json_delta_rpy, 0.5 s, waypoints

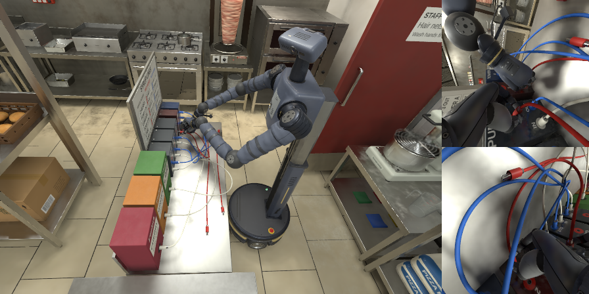R 637 -208 40, 72 -29 -63, -8 86 -50, 2, tips 14 35 124, 16 58 126, 7 45 63, -10 43 56, -22 42 51. L 625 -96 121, 66 9 -74, -13 99 0, 3, tips 16 -34 124, 16 -60 125, 7 -45 63, -10 -43 56, -22 -41 51. Base. Camera 366 924 1002, 1 -72 -70, -100 -7 6

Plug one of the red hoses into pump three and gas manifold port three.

{"right": {"position": {"x": 0.2, "y": 0.0, "z": 0.0}, "grip": 0.00, "thumb": {"thumb_x": 3.9, "thumb_y": 30.8, "thumb_z": -13.8}, "index": {"index_x": 5.4, "index_y": -30.8, "index_z": -15.9}, "middle": {"middle_x": 0.0, "middle_y": -0.8, "middle_z": 0.7}, "ring": {"ring_x": -0.1, "ring_y": -0.2, "ring_z": -0.3}, "little": {"little_x": 0.3, "little_y": 0.0, "little_z": 0.1}}, "left": {"position": {"x": 10.0, "y": 3.6, "z": -2.0}, "rotation": {"roll": -0.4, "pitch": 2.8, "yaw": 0.0}, "grip": 0.00, "thumb": {"thumb_x": 2.0, "thumb_y": -13.0, "thumb_z": -4.0}, "index": {"index_x": 1.9, "index_y": 13.0, "index_z": -5.0}, "middle": {"middle_x": 0.0, "middle_y": 0.0, "middle_z": 0.2}, "ring": {"ring_x": -0.6, "ring_y": 0.2, "ring_z": -0.3}, "little": {"little_x": 0.3, "little_y": 0.1, "little_z": 0.1}}, "base": {"forward": 0.1, "left": 0.0, "turn_left": 0.0}}
